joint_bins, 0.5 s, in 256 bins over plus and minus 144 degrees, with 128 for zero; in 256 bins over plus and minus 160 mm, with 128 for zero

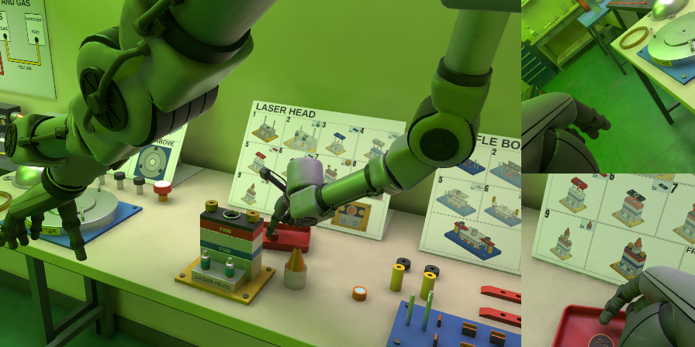R joints 1 15 51 -34 -35 126, 415 -497 34, 42 8 -91, 2 -100 -8, 26, tips 16 18 124, 23 75 126, 5 43 74, -11 40 66, -27 38 59. L joints 43 -19 25 147 36 -150, 630 -54 154, 0 0 -100, -100 0 0, 96, tips 15 12 123, 26 -105 124, 5 -106 125, -16 -106 122, -40 -102 103. Torso joints 741. Base. Camera 33 433 578, 39 -84 -38, -90 -43 4

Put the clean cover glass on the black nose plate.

115 140 153 169 134 76 69 128 128 128 128 128 128 128 128 128 128 128 128 128 128 128 128 128 128 128 128 128 255 128 128 128 128 128 128 128 128 128 128 128 128 128 128 128 128 128 128 128
